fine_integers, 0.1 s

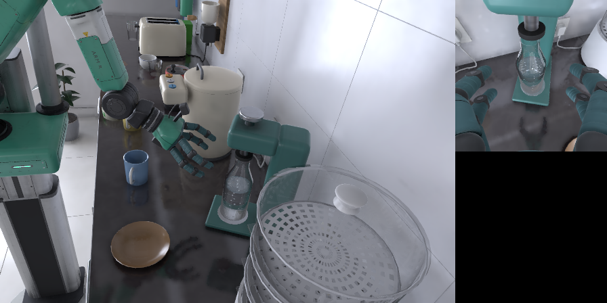R 229 553 1099, 25 81 -53, 96 -29 0, 104, tips 18 -60 147, 18 60 147, -18 60 147, -18 -60 147. Camera 901 359 1622, -76 29 -58, 27 96 12
22884,55309,109929,-18792,-13872,-10383,10380,1839,-6024,14665,1842,5955,14672,-1842,6000,14657,-1842,-5985,14677

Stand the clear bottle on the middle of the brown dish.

22834,55219,104286,-18760,-13856,-10424,10404,1839,-6015,14670,1842,5948,14660,-1842,6042,14683,-1842,-5975,14685
